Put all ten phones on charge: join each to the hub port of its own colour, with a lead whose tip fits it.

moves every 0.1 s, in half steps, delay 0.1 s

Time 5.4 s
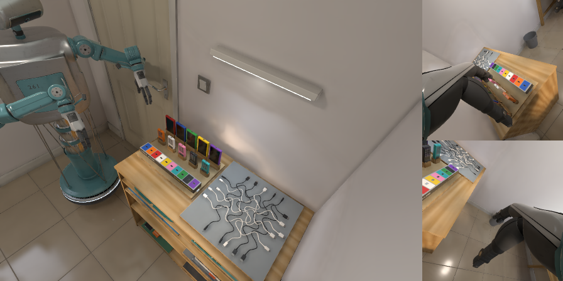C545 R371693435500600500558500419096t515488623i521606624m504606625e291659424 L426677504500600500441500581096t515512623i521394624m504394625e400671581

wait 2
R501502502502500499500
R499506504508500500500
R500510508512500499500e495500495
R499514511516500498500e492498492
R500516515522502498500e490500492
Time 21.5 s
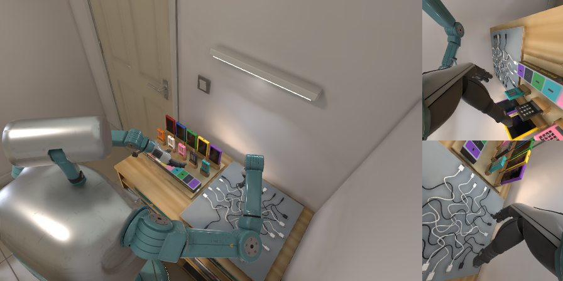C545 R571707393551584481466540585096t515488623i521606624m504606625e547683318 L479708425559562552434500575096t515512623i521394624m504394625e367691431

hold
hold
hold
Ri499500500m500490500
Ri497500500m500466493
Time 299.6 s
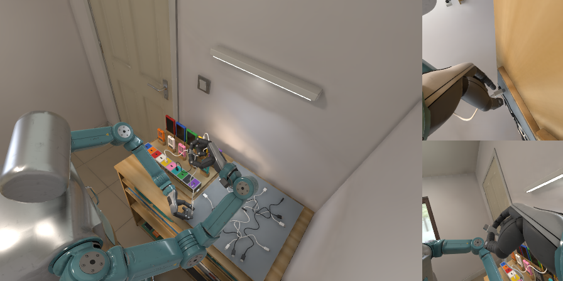C545 R496638375405526516502454589002t518534606i518558608m507544562e502689316 L501748375591539488513499599015t515474625i515432626m506457575e417678430

R500500500 Lt500496500i500504500
Lt500494500i500506500
Lt500494500i500506500
Lt500495500i501507500
Lt500495500i501506500
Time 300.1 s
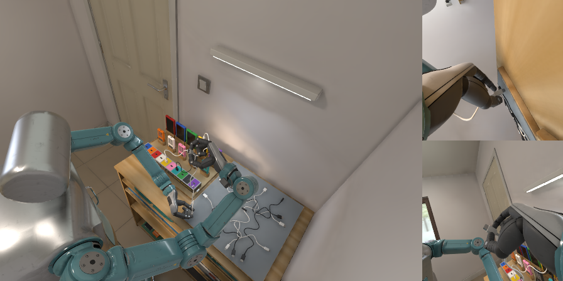C545 R496638375405526516502454589002t518534606i518558608m507544562e502689316 L501748375591539488513499599005t515468625i515439626m506457575e416678430

Lt500495500i501507500
Lt500497500
Lt500496498i500505498m500500499
Lt500492497i501509496m500500497
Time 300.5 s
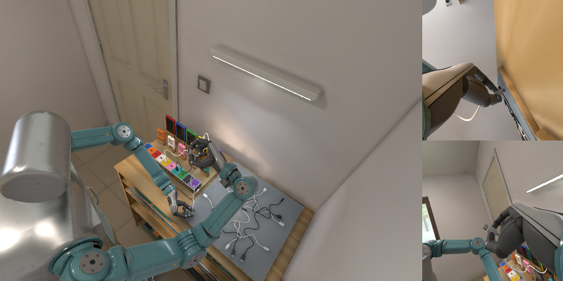C545 R496638375405526516502454589002t518534606i518558608m507544562e502689316 L501748375591539488513499599002t515466625i516442627m506457575e416678430

Lt501488496i502511495
Li502510496m500500497
Lm500500497
Lm500500497
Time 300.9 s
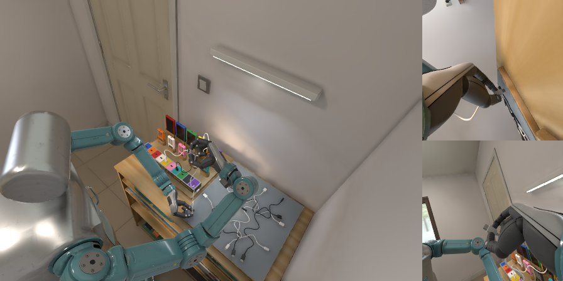C545 R496638375405526516502454589002t518534606i518558608m507544562e502689316 L501748375591539488513499599001t515465624i516444625m506456571e416678430

Lt501489497m500500497
hold
Lt502487496i502512496m500500497
L500498500500496500500t502479492i503520492m500500497
L499494497500490500500t503475489i504524489m500500497
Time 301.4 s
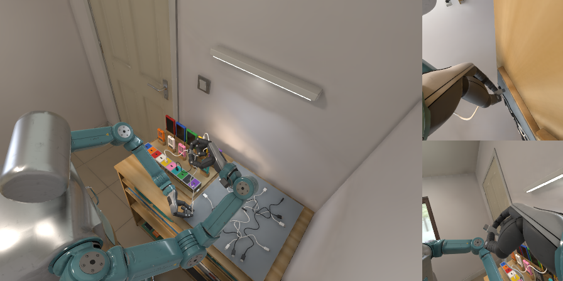C545 R496638375405526516502454589002t518534606i518558608m507544562e502689316 L501748375591539488513499599000t515465624i517443625m506456568e416678430

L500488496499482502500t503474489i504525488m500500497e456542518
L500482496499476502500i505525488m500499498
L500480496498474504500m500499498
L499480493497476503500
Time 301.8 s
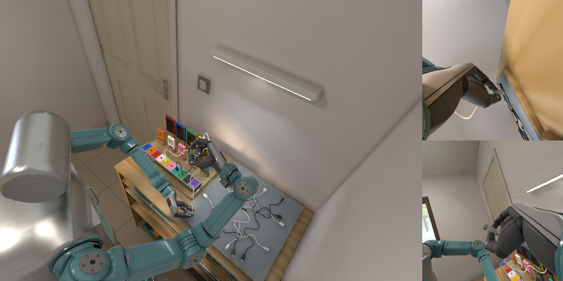C545 R496638375405526516502454589002t518534606i518558608m507544562e502689316 L502745375592540501499499600000t514464624i516444625m506455564e404692432

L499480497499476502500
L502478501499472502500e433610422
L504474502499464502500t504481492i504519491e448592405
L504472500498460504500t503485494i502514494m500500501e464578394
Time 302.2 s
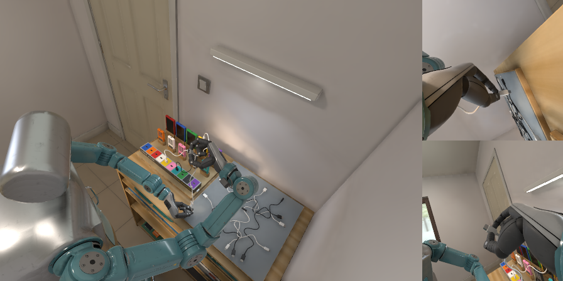C545 R496638375405526516502454589002t518534606i518558608m507544562e503689316 L501742374589542515483500599000t514461623i517448624m506455563e392710422

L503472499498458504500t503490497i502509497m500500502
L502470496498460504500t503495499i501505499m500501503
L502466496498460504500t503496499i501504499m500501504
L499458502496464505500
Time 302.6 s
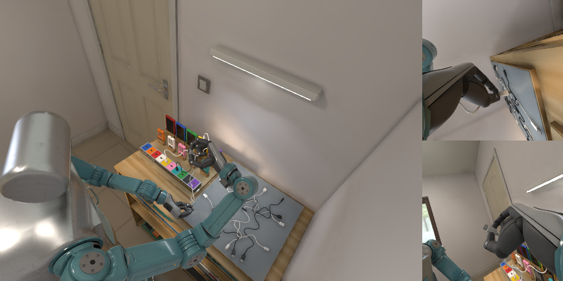C545 R496638375405526516502454589002t518534606i518558608m507544562e503689316 L501736375580545539456500590000t513462624i517448625m506455565e386723400

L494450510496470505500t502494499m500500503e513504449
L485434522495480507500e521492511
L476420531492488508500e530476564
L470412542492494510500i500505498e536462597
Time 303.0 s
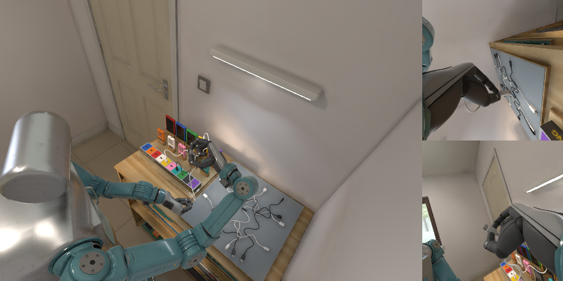C545 R496638375405526516502454589002t518534606i518558608m507544562e503689316 L499726378568550554438500578000t514462624i517447625m506456569e389725391

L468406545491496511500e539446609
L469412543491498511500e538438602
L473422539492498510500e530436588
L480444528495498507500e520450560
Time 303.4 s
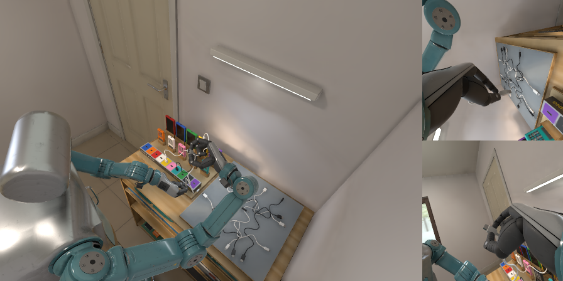C545 R496638375405526516502454589002t518534606i518558608m507544562e502689316 L491705389561559553435500576000t514462624i517447625m506456569e397711416

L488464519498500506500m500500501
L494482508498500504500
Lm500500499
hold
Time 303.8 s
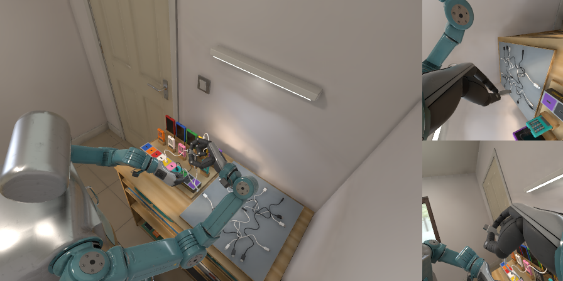C545 R496638375405526516502454589002t518534606i518558608m507544562e502689316 L489698392559562552434500575000t514462624i517447625m506456570e399707420

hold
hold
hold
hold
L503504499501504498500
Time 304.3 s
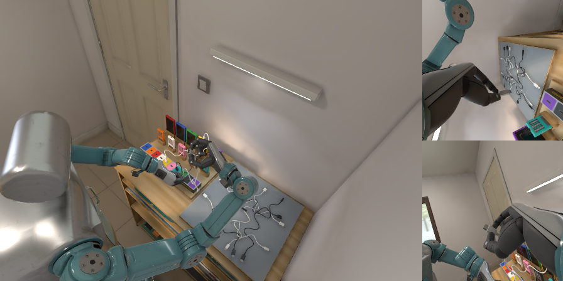C545 R496638375405526516502454589002t518534606i518558608m507544562e502689316 L489698392559562552434500575000t514462624i517447625m506456568e399707420

L504510495500510496500
L506522490500516496500
L510530487503524493500
L513538484504530491500
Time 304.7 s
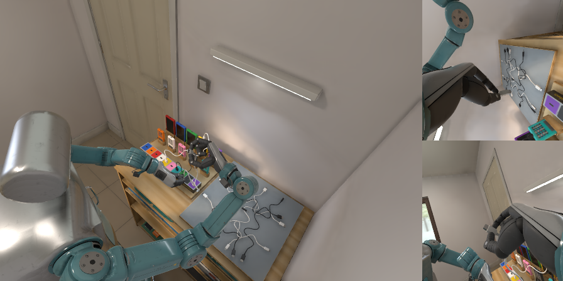C545 R496638375405526516502454589002t518534606i518558608m507544562e502689316 L490701391564560548439501579000t514462624i517447625m506456568e397708421

L515544480503536488500
L517546479503538488500
L517546479505538489500
L517546479505536489500
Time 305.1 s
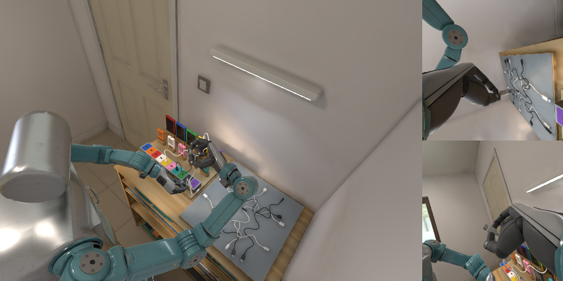C545 R496638375405526516502454589002t518534606i518558608m507544562e502689316 L493709386578554532461502592000t514462624i517448625m506456568e390708425

L518546477503536488500
L518544477503538488500
L517544481503538488500
L518546484503534488500e526468515
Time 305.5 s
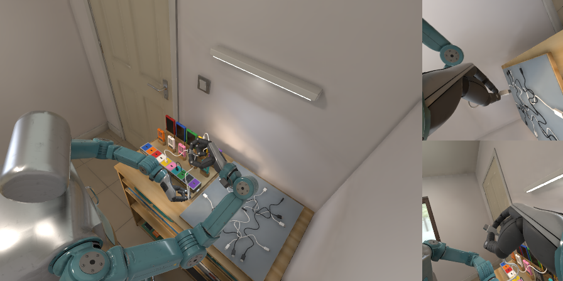C545 R496638375405526516502454589002t518534606i518558608m507544562e502689316 L498719380588546511487502599000t514462624i517448625m506456568e391703431

L517546485504530491500e525494493
L512546486503524493500m500500501e517520475
L509550489500518494500e507532466
L503552493500510496500m500500499e501534466
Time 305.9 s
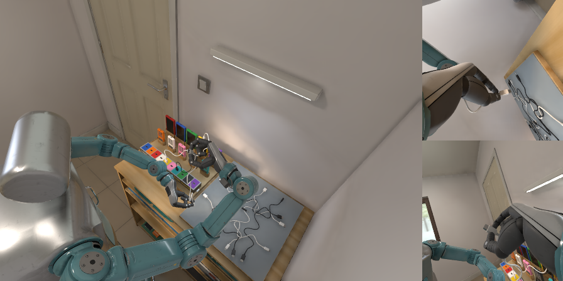C545 R496638375405526516502454589002t518534606i518558608m507544562e502689316 L501729377591540492509500600000t514462624i517448625m506456568e395701431

L500552496501504498500m500500499
L499550497
L500542500
L500530500
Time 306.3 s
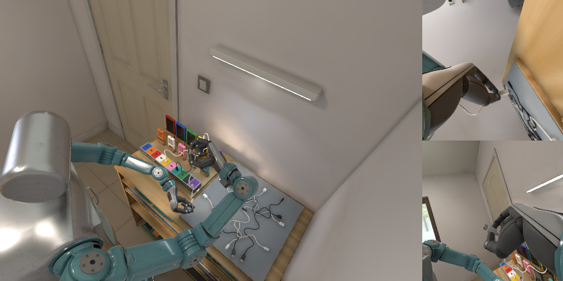C545 R496638375405526516502454589002t518534606i518558608m507544562e503689316 L502740375592538488513499599000t514462624i517448625m506456568e395707424

L500518500
L500510500
hold
hold
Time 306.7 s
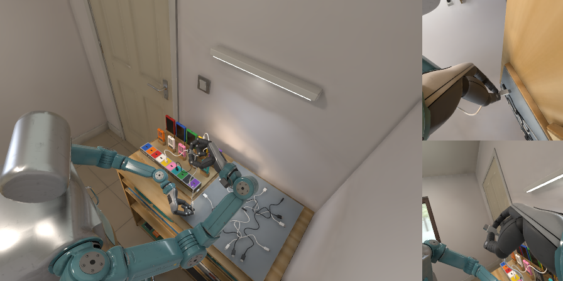C545 R496638375405526516502454589002t518534606i518558608m507544562e503689316 L502744375592538488513499599000t514462624i517448625m506456568e395710421

hold
Lt501497498i500502499
Lt501508500i499491501m500500502
R500498500 Lt501520500i499478501
Lt501523501i499475501m500500502
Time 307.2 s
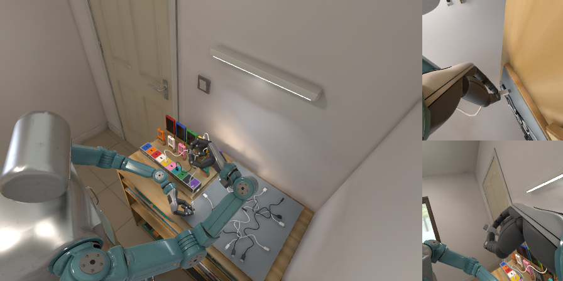C545 R496638375405526516502454589002t518534606i518558608m507544562e502689316 L502745375592538488513499599000t515463624i516446625m506456568e395710421

Lm500500502
Lt500508500m500500502
Lm500500504
hold
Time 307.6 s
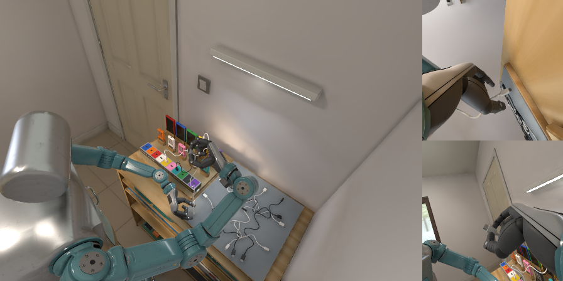C545 R496638375405526516502454589002t518534606i518558608m507544562e503689316 L502744375592538488513499599031t515485625i515422626m506456571e395710421

hold
hold
hold
R500498500
R500496500 L499500497
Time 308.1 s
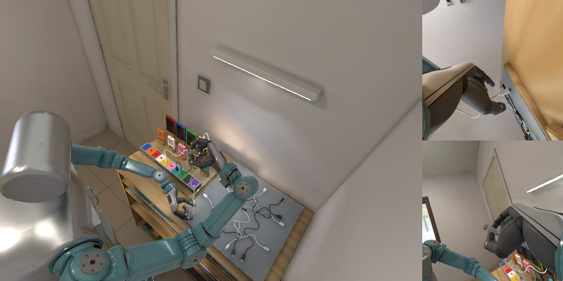C545 R496638375405526516502454589002t518534606i518558608m507544562e503689316 L502744375592538488513499599032t515486625i515421626m506456574e395710421

R500494500 L497500497
R500490500 L492500494
R500482500 L486500492
R500478500 L482498486500498504500
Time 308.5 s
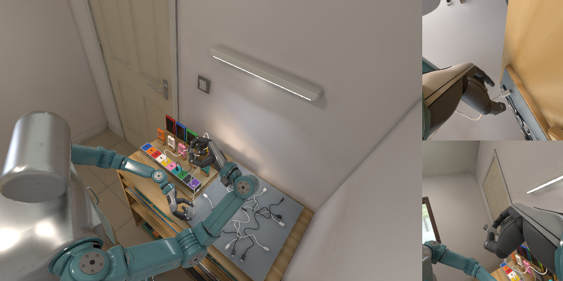C545 R496636375405526516502454589002t518534606i518558608m507544562e503687316 L500744374592538488513499599032t515486625i515421626m506456574e393710422

R500478500 L479494483501496509500
R500484500 L482488486498492514500e504468536
R500490500 L489484491498488521500e519450543
L493480495500486526500e529442540
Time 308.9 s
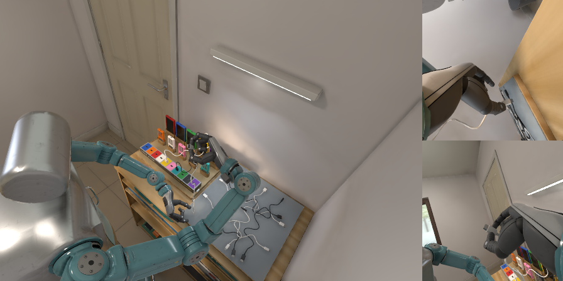C545 R496632375405527516502454589002t518534606i518558608m507544562e504685317 L497743372589545492509500600032t515486625i515421626m506456574e393706426

R500502500 L495476496499484530500e531450526
L499476497497482533500e525466513
R500504500 L501476498497480533500
R500506500 L502478501498482532500
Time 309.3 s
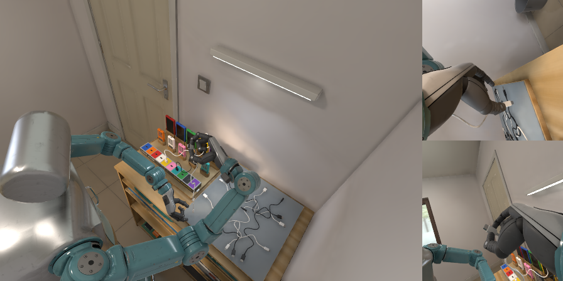C545 R496632375405526516502454589002t518534606i518558608m507544562e504685317 L496739371577563502496501600032t515486625i515421626m506456574e399696432

R500506500 L502480501499484528500
R500508500 L500484500500488522500
R500510500 L500490500498492514500
R500510500 L500496500499496508500
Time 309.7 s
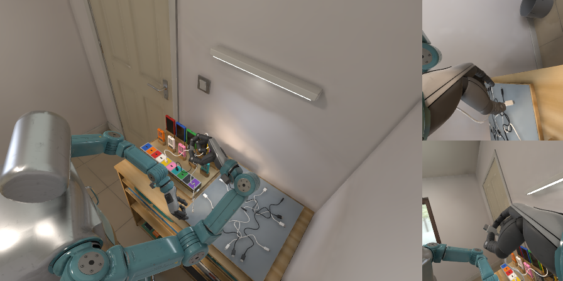C545 R496634375405526516502454589002t518534606i518558608m507544562e504686317 L495736372564576509486500599032t515486625i515421626m506456574e404694431

R500510500 L500498500
R500510500
R500512500 L500500500
R500510500
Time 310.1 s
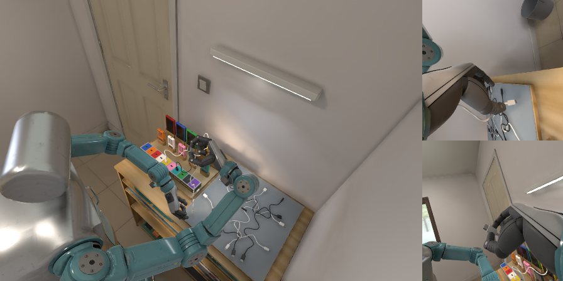C545 R496636375405526516502454589002t518534606i518558608m507544562e503687316 L495735372562578509485500599032t515486625i515421626m506456574e405693431

R500510500
R500508500
hold
R500502500
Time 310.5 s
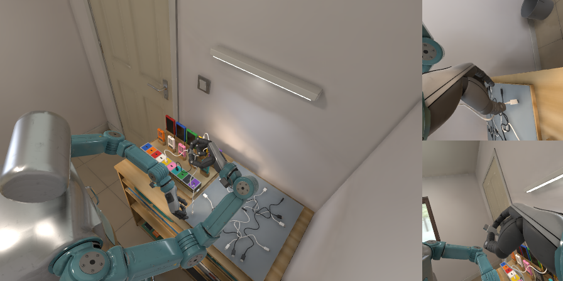C545 R496638375405526516502454589002t518534606i518558608m507544562e503689316 L495735372562578509485500599032t515486625i515421626m506456574e404693431

hold
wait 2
L501504503502502496500t500493500i500506500
L501508503501504492500t500488500i500511500
L501516507502508484500t500493499i500506499m500500499
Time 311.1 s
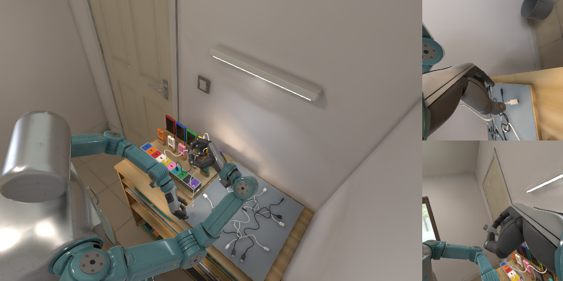C545 R496638375405526516502454589002t518534606i518558608m507544562e502689316 L495736372564576509486500599028t515482625i515424626m506456574e404694431

L502524510503512477500t500499500i500503500m500501500
L504528512503516473500t500497500i500503500
L504530512503518471500t501493499i501509499m500500499
L505532515503518471500t500499500i500503500m500499500
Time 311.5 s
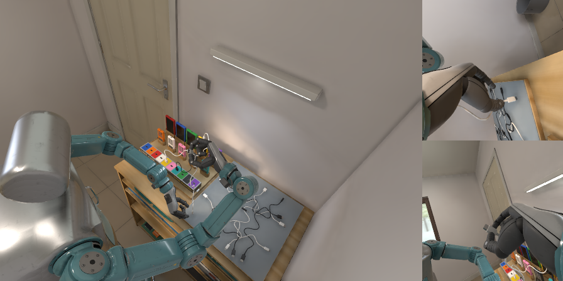C545 R496638375405526516502454589002t518534606i518558608m507544562e503689316 L496740373574567505494500600019t515477624i515430626m506457574e400695432

L505532513503518471500t500497499i500504499
L510528513505516472500t499501500i499497500m500500501
L511526511504514476500
L515518506503510482500
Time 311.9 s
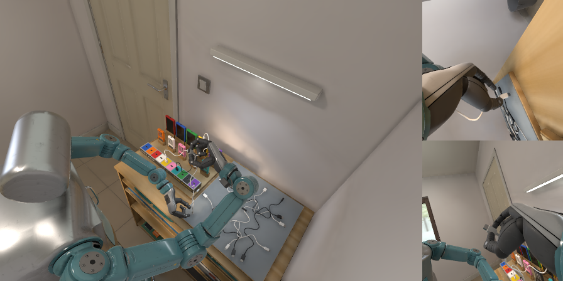C545 R496638375405526516502454589002t518534606i518558608m507544562e503689316 L498746376587550496506498600013t515473624i516435625m506456574e396701429

L519512501503506488500
L518506499
L511502500
L504500500
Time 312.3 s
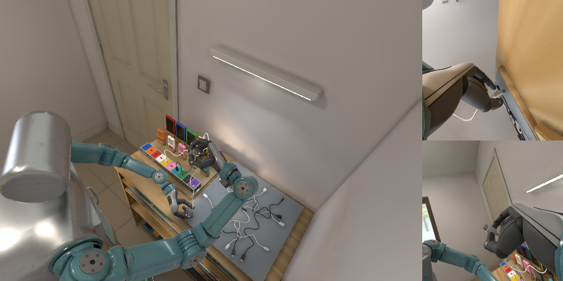C545 R496638375405526516502454589002t518534606i518558608m507544562e503689316 L502748377590542492511496599015t515474624i515432625m506456574e396707423

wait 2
Lt500498500i500502500
Lt500496500i500504500
hold
Lt500497500i500504500
